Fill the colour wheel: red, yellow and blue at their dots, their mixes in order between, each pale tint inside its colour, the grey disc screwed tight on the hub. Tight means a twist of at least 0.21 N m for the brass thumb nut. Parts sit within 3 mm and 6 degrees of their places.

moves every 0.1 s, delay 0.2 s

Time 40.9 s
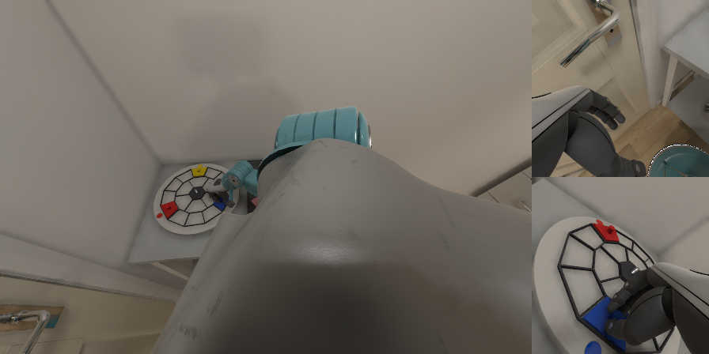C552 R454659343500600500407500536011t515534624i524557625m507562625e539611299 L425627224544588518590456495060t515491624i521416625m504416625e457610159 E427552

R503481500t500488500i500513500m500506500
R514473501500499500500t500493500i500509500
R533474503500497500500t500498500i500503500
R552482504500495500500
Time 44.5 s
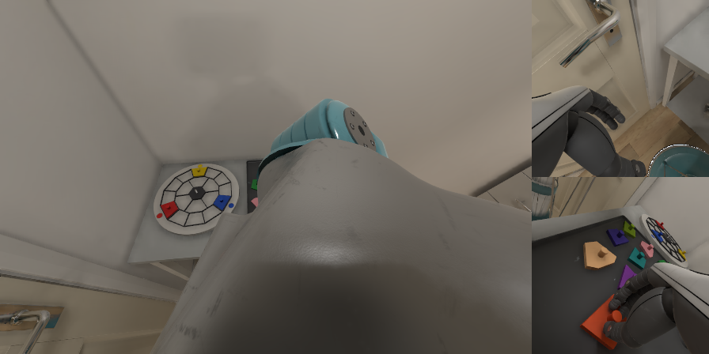C552 R570662350500600500401500486013t516531624i524561625m507557625e576585297 L425627224544588518590456495060t515491624i521416625m504416625e457610159 E427552

Rt499498500i500496500m499500500
Ri500496500m500502500
Rt500503499i499500499m500498499
Rt501508498i499499499m500495498
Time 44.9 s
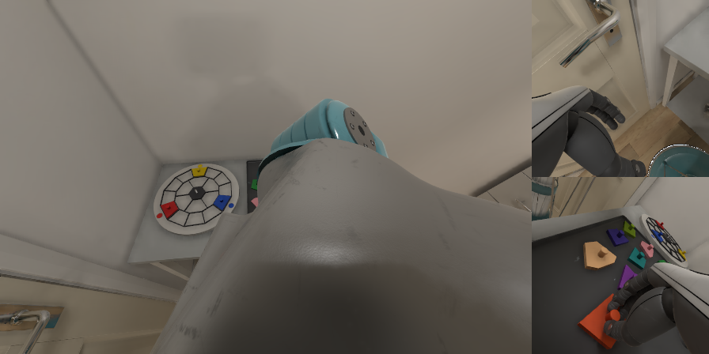C552 R570662350500600500401500486009t515531624i524557625m506554625e576585297 L425627224544588518590456495060t515491624i521416625m504416625e457610159 E427552

Rt501510498i499498499
R500498500t500506499
R500489500t500504500
R499479500t500504499i499495498
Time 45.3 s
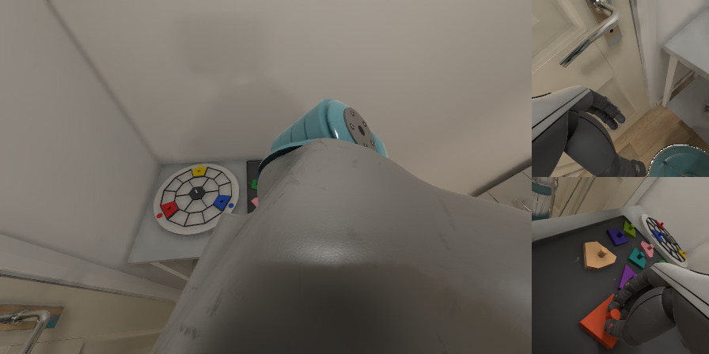C552 R570662350500600500401500486005t516535623i524557625m506552624e576585297 L425627224544588518590456495060t515491624i521416625m504416625e457610159 E427552

R491467500t500505499
R480461500500502500500t500506498i499495498m500497499
R461468499500506500500t500507498
R444480499500510500500t500508498i499495499
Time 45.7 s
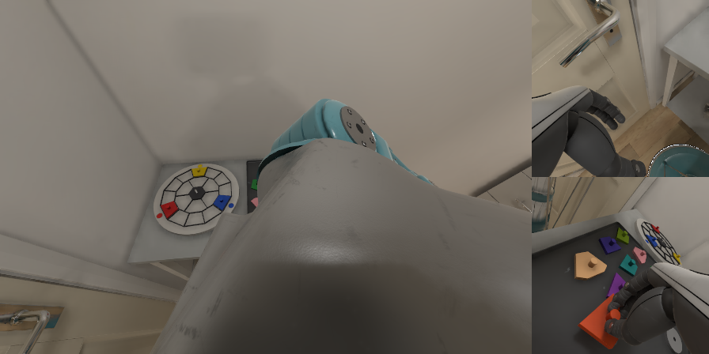C552 R567652350500600500401500486005t515534624i524556625m506551624e578582294 L425627224544588517590456495060t515491624i521416625m504416625e457610159 E427552

R434491499500514501500i499494498
R431498499500516501500
R430500499500516501500t501508498i499493498m500497500
R430500499500516501500
